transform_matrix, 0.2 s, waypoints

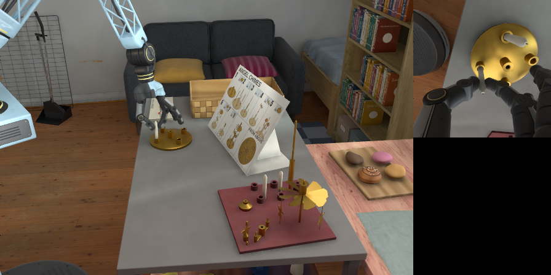R 637 -4 93, 2 -17 -99, 97 -23 6, 6, tips 0 -16 175, 30 94 176, 0 13 177, -30 94 176. Camera -62 -1254 798, 53 70 -48, 79 -61 -2
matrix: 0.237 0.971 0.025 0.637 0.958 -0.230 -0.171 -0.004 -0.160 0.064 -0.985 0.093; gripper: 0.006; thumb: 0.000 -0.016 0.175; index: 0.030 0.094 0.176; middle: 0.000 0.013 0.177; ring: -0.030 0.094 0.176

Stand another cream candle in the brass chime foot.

matrix: 0.237 0.971 0.023 0.636 0.958 -0.230 -0.170 -0.004 -0.160 0.062 -0.985 0.084; gripper: 0.000; thumb: 0.000 0.002 0.167; index: 0.030 0.095 0.176; middle: 0.000 -0.017 0.161; ring: -0.030 0.095 0.176
